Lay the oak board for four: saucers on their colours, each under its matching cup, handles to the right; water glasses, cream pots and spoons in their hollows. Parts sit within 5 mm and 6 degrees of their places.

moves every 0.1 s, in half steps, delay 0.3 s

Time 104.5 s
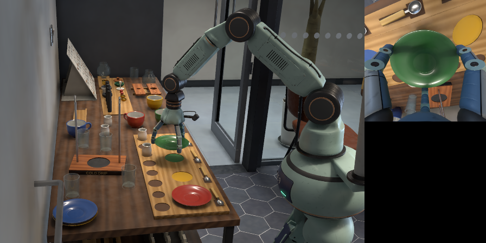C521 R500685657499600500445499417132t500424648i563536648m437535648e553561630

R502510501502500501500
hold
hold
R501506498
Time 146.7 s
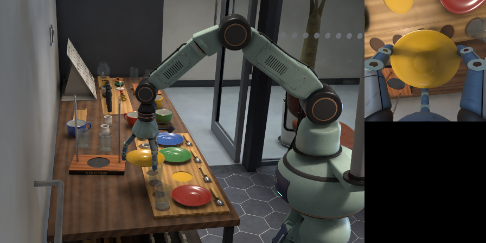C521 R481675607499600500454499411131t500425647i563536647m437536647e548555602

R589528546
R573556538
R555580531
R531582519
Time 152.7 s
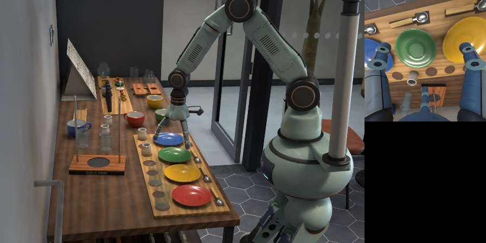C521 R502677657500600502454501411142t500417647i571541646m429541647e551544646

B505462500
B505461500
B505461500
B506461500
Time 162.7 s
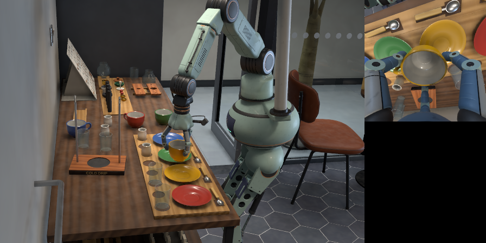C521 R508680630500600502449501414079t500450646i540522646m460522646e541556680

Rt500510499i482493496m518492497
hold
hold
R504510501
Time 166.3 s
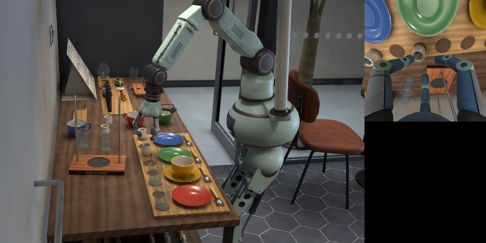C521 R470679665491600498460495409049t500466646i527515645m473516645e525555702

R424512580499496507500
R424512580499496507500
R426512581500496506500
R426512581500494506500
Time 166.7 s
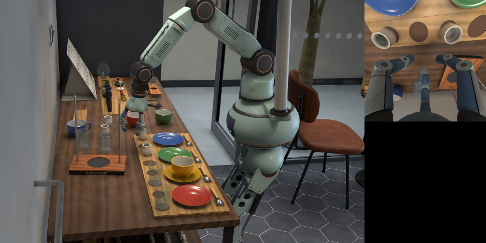C521 R453681683488599497463493407054t500465647i530518647m470517647e517559711

R424512580500494506500
R424512580502496507500
R432512574500496506500
R443510562500496506500
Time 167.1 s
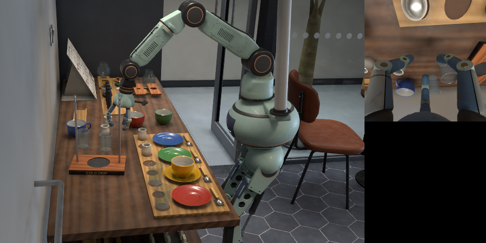C521 R437684701484599496468491406055t500464647i530518647m470518647e509567721

R460506542
R482502519500500503500
hold
hold
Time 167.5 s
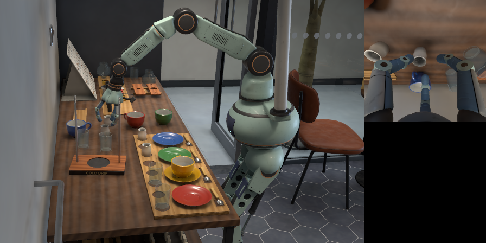C521 R422686717481598496471490405055t500464647i530518647m470518647e504575728

R498520496
R496540492499500502500
R496546492
R497540497t500506500i494496500m505497500
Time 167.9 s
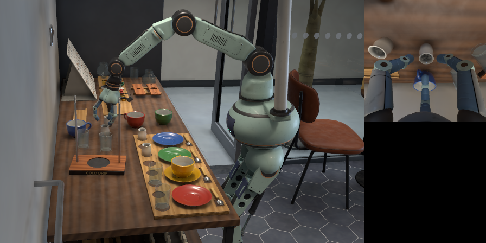C521 R421687718480598496471490405055t500464647i530518647m470518647e504576728

R500530500t500512500i489493500m511494500
R502518501t500512500i489493500m511494500
Rt500509500i496497500
R500502500t500503498i495497497m505497497
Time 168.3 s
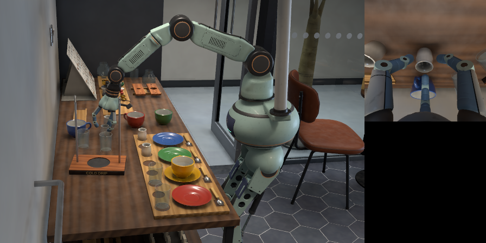C521 R420696717480598496471490405049t500468647i528516647m472516647e501582727

Rt500508496i488493494m511493494
Rt500512494i482490491m516490491
Ri484491492
Rm515491493
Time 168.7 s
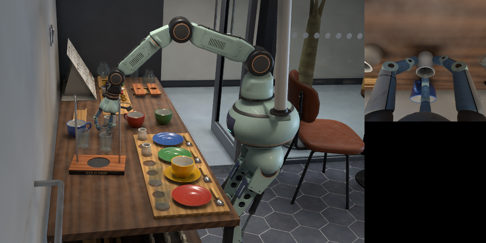C521 R421697717479598496471489405035t500475647i522513647m478513647e501582727

R501496498
R506474492
R515450482
R536440460
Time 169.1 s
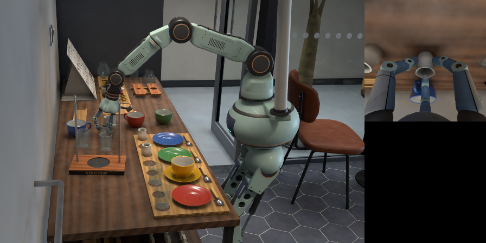C521 R421698717479598496471490405034t500475646i521512646m478513646e501582727

R556444440
R565458429
R570472423
R571480419
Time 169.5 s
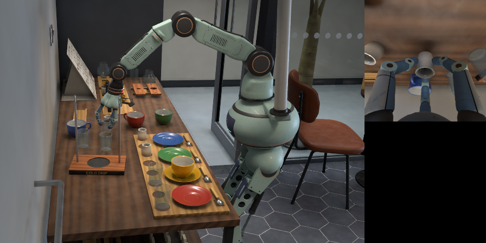C521 R426687710479598495471489405034t500475646i521512646m478513646e507569723

R570484420501498498500
R571486422
R573486420500500500500
R570486420
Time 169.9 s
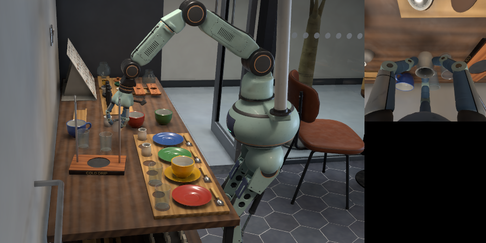C521 R442681693479598496471490405034t500475646i521512646m478513646e516559714

R567486418
R565486414
R559486411
R555486407
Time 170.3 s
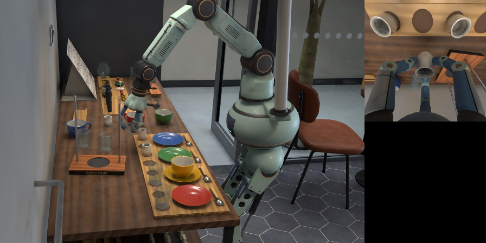C521 R458678675479598496471490405034t500475646i521512646m478513646e524553705

R550486406
R546486402
R540486400
R535486399501500498500
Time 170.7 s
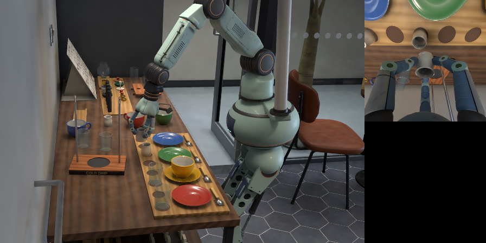C521 R471675655479598496471490405034t500475646i521512646m478513646e531552695

R531486398
R528488395
R528488395
R528490395499500502500
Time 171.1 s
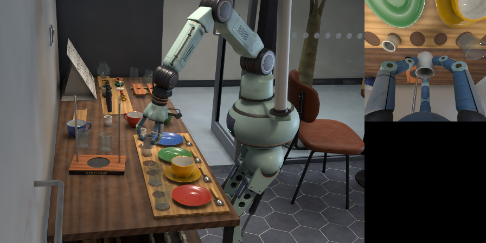C521 R479672633479598497471491405034t500475646i521512646m478513646e536556684

R528496398
R528512398
R526532404
R520560423
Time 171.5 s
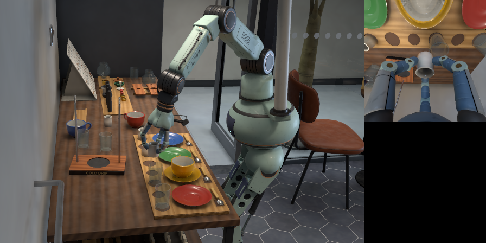C521 R485669610479598497471491405034t500475646i521512646m478513646e540566672

R515580445
R509580468
R503570487
R500540497
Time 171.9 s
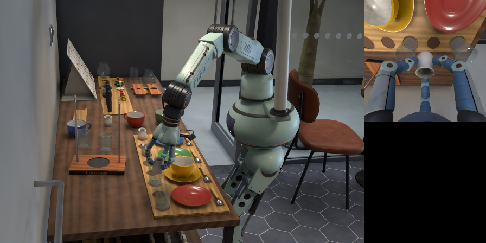C521 R491679591479598498471492405034t500475646i521512646m478513646e542585661

hold
hold
R497508500
R496516499t500512495i486491493m514490493
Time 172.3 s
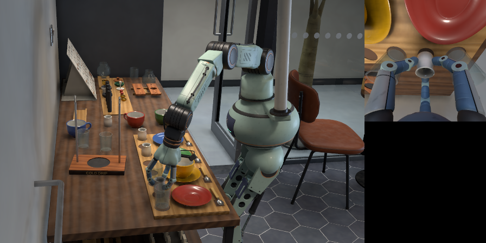C521 R492691587479598497471491405034t500475646i521512646m478513646e541592659

R498518499
R500512500
R500508500
R500504500
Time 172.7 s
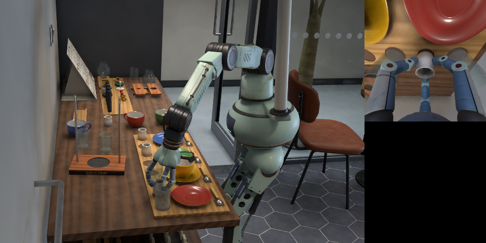C521 R491693587479598497471491405034t500475646i521512646m478512646e541594658

hold
hold
hold
hold
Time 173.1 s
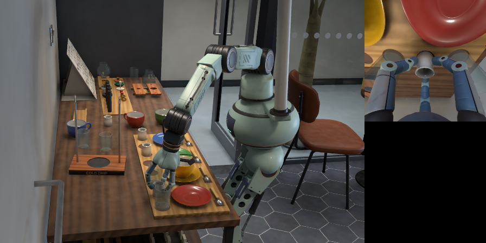C521 R491695587479598497471491405034t500475646i521512646m478512646e541595658

R502502501
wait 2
Rt500509496i490493495m512493495
Rt500503499i496498499m504498499
R500502500t500499500i501500500m499500500
Rt500497500i503501500m497501500
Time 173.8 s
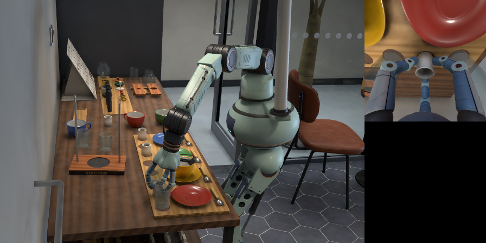C521 R491695587479598497471491405034t500475646i521512646m478512646e541595658

Rt500495500i504502500m496502500
Rt500492500i507504500m494504500
Rt500495500
Rm498502500
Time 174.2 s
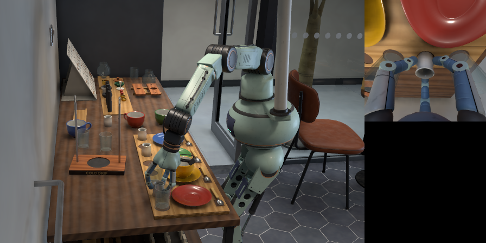C521 R491695587479598497471491405040t500472646i523513646m475514646e541595658

R500496500
R500472500
R499442504
R496416517497504500500
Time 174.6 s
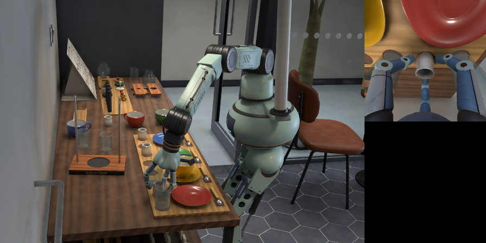C521 R491695587479598497471491405051t500467646i529517646m471517647e541595658

R492406535497508500500t500493500i506503500m495503500
R484416557496512502500t500488500i510506500m490505500
R477434577496514502500i509505500m491505500
R474460593494516500500
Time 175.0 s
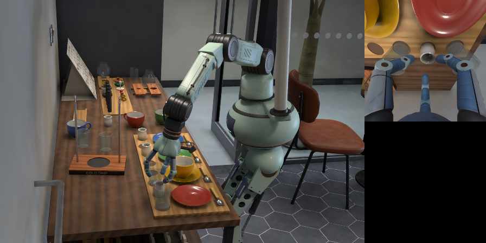C521 R490678591478598496468489406054t500465646i530518646m470518647e542580663

R472480602494518500500
R470496603494518500500
R470504603494518500500
R472506605494516500500
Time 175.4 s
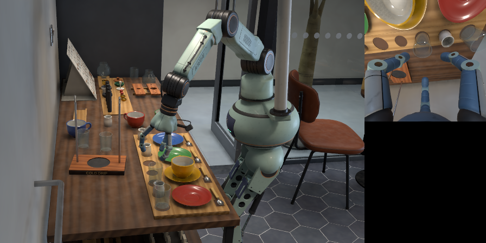C521 R485668611476597494457484411073t500455646i539522646m462522647e540561676

R469508605494516500500
R466508602494518500500
R459508599494518500500
R450508594494518500500
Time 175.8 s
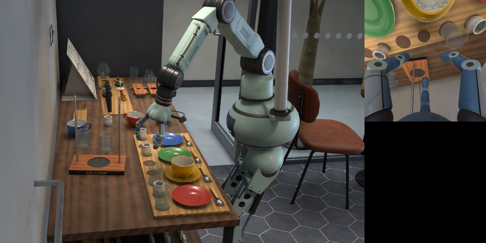C521 R478670634475596492446479418074t500455646i539522646m461522646e537552689

R439510587494518500500
R427508577494516500500
R418508569494516500500
R410510557494516500500
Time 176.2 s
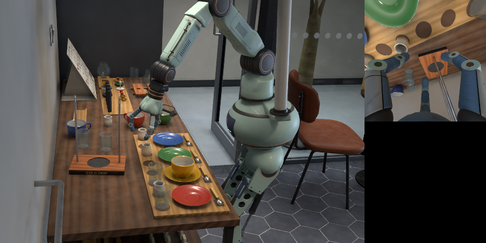C521 R467672655473596490436475428074t500455646i539522646m461522646e531550699

R402510548494518500500
R398510540492518501500
R399508533492516501500
R399508530493516502500
